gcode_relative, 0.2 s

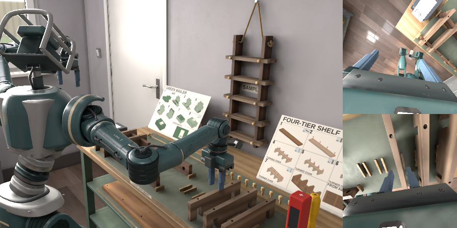R 214 -629 112, 1 -1 -100, -40 -91 0, 34. L 408 254 356, 0 0 -100, 0 -100 0, 110. Base. Camera -692 -939 643, 84 46 -28, 48 -88 0

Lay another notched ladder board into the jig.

T1 G91 G1 X-0.8 Y0.5 Z-19.0 A0.2 B0.4 C0.5 S25.3
